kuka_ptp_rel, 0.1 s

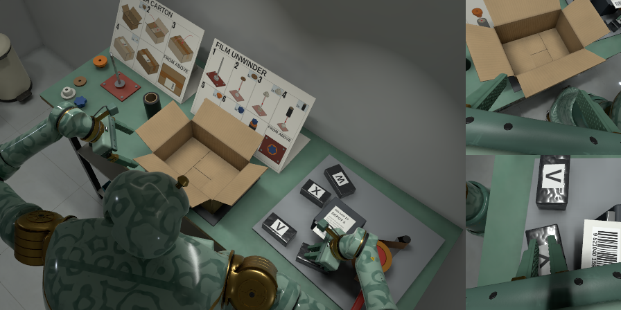R joints -47 68 32 118 -102 76 -92, 293 -381 57, 12 52 -85, 97 -24 -1, 16. L joints 55 61 -34 130 -117 94 -32, 408 183 262, 27 -56 -78, -90 -43 0, 110. Torso joints 368. Base. Camera -237 -253 1312, 54 12 -83, 22 -98 1

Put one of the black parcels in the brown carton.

R: PTP_REL {A1 -0.30, A2 -2.20, A3 1.08, A4 0.39, A5 -1.58, A6 2.14, A7 -1.55}
R: GRIP(16.0)
L: PTP_REL {A1 0.06, A2 0.04, A3 -0.39, A4 0.12, A5 -0.62, A6 0.01, A7 -0.11}
SET_torso({t1 1.8})
